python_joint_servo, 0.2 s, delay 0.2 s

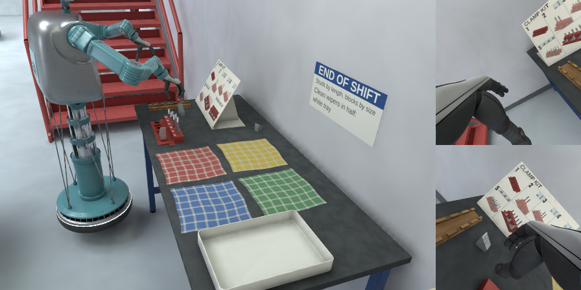R joints 49 61 -67 116 29 -70 70, 467 -295 131, -1 -2 -100, 98 -17 0, 42, tips 15 19 124, 21 75 126, 4 75 125. L joints 70 31 -69 117 38 -97 73, 473 98 249, 0 0 -100, -100 0 0, 96, tips 15 12 123, 21 -106 124, 4 -106 125. Torso joints 397. Base. Camera -324 -1927 834, 49 72 -49, 84 -55 2
right.servo_j([0.861, 1.058, -1.163, 2.028, 0.514, -1.224, 1.223])
right.gripper.move(0.042)
right.move_thumb(0.015, 0.019, 0.124)
right.move_index(0.021, 0.075, 0.126)
right.move_middle(0.004, 0.075, 0.125)
left.servo_j([1.213, 0.546, -1.205, 2.049, 0.664, -1.692, 1.268])
left.gripper.move(0.096)
left.move_thumb(0.015, 0.012, 0.123)
left.move_index(0.021, -0.106, 0.124)
left.move_middle(0.004, -0.106, 0.125)
torso.move(0.397)
base.move(0.000, 0.000, 0.000)

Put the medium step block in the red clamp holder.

right.servo_j([0.897, 0.863, -1.170, 1.797, 0.489, -1.190, 1.163])
